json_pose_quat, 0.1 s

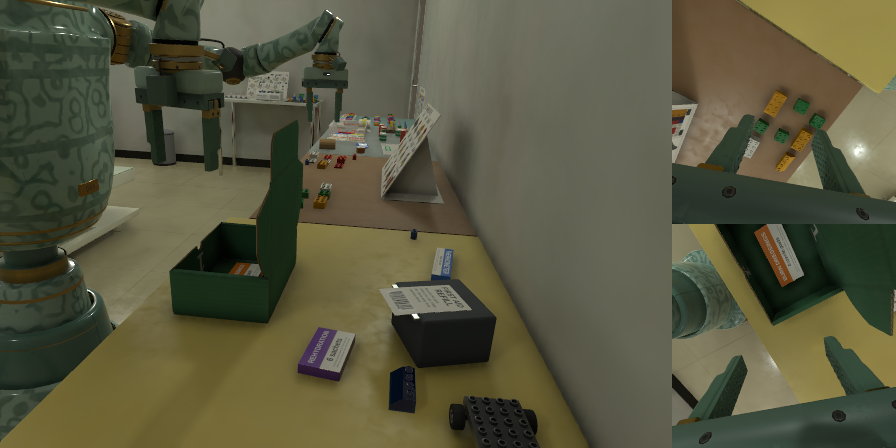R 439 -179 1036, -1 3 -100, 97 -22 -1, 80. L 544 405 1038, 0 0 -100, -94 -33 0, 60. Base. Camera 737 -792 1176, -11 94 -33, 99 14 5
{"right": {"position": [0.439, -0.179, 1.036], "rotation": [0.013, -0.782, -0.623, -0.006], "gripper": 0.080}, "left": {"position": [0.544, 0.405, 1.038], "rotation": [0.002, -0.816, 0.577, -0.001], "gripper": 0.060}, "base": [0.000, 0.000, 0.000]}

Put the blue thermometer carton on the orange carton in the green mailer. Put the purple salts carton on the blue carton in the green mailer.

{"right": {"position": [0.440, -0.179, 1.035], "rotation": [0.014, -0.782, -0.623, -0.006]}, "left": {"position": [0.545, 0.404, 1.038], "rotation": [0.002, -0.816, 0.578, -0.001]}, "base": [0.015, -0.005, -0.052]}
